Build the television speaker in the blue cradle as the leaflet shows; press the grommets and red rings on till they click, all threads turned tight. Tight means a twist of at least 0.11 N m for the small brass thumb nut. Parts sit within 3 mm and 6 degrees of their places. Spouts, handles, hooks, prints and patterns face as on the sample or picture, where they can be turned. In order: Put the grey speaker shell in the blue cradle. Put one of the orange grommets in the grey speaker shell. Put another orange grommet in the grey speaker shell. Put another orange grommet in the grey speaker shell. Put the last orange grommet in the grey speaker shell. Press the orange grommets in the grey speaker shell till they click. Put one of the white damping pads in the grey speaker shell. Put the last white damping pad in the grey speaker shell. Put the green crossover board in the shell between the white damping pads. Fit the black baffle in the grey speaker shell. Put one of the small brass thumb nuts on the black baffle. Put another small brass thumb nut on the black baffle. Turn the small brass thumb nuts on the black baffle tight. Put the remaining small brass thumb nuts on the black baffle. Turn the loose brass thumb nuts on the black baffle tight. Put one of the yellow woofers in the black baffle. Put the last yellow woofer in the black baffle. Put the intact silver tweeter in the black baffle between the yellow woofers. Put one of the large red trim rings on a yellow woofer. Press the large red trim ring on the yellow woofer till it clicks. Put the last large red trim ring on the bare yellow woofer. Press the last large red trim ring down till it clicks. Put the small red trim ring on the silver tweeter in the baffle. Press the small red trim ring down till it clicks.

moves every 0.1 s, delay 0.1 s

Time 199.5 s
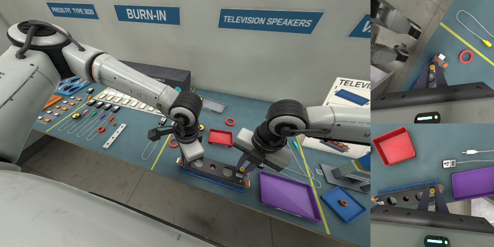C549 R551615295500600500573500432016e614526258 L501615302500600500462500593017e431524319

R500500500500548500500
R500500500500530500500
R500500501500511500500
hold
hold
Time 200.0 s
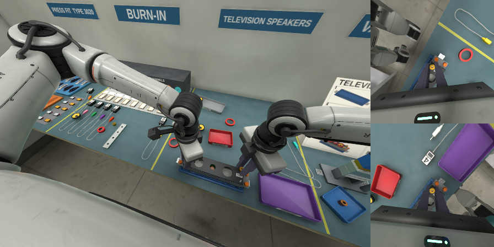C549 R551615295500600500516500401017e613526259 L501615302500600500464500593017e431524319

hold
R500500500500500500510 L500500499500500500510
R500500500500500500506 L500500499500500500506
hold
hold
hold
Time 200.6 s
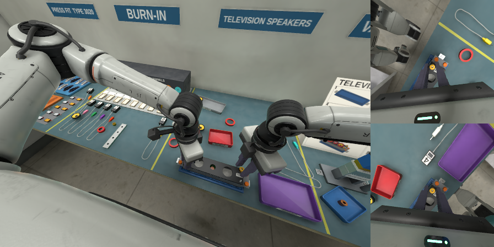C549 R551615295500600500516500401027e613526259 L501615301500600500464500593023e431524319

hold
R500497500 L500497501
R500492500 L500492500
R504484502500498500507 L495484503500498500507
R512476506500494500500 L487475508500495500500
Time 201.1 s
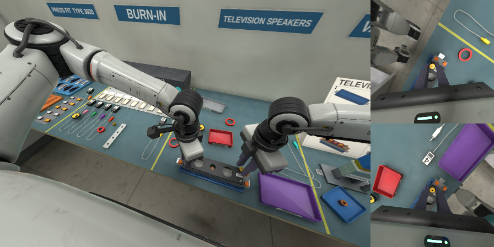C549 R552612295500600500517500401023e613525258 L500612301500600500464500593023e431523319

R522478513500490500500 L477477515500490500500e469487491
R532489519500485500500 L465489521500485500500e459495488
R538499522500482500500 L458499525500482500500e454503485
R539503523500481500500 L456502527500481500500e455505482
R539503522500481499500 L456502527500482501500
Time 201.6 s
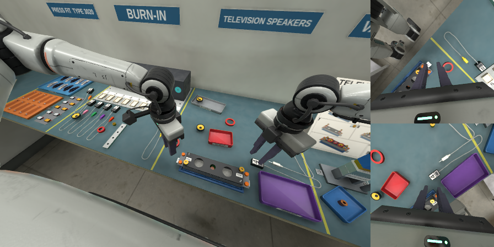C549 R567605304499600500541500409030e618523252 L483605312501600500441500581030e412520313

R539502522500481499500 L457502527500482501500
R539502523500481500500 L457502527500481501500
R539503523501481500500e501504500 L456502527500481501500
R539503522501481499500e499501502 L457502527500481500500
R539502522501481499500e498504504 L457501526500482500500
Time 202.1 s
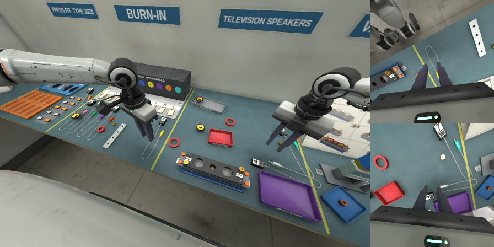C549 R589607317499600500570500429030e620527250 L459606326501600500417501555030e391525301

R539502523500481500500 L456501526500482501500
R539502523500481500500 L457501527501482501500
R534502520501484499500 L457502527501481501500
R526502515501487499500 L457502527500481501500
R517501510501491499500 L456502527500481501500e493500491
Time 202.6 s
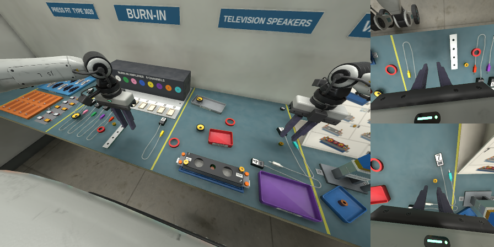C549 R608608328499600499589500455030e618530254 L435607341501600500403501523030e381530291

L456502526501482501500
R502500501 L457501526501482501500
L458501526500482500500
R500500500 L462501524500484500500
L471501518501487501500
